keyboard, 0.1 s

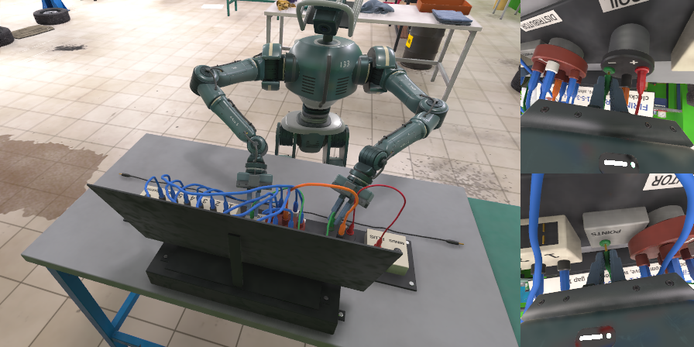R -21 705 641, -8 69 -72, 100 2 -9, 12. L 220 671 583, -51 70 -51, 71 0 -71, 11. Base. Camera 779, 0 65 76, 100 -1 0

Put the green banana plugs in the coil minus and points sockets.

R> x12 L> x11
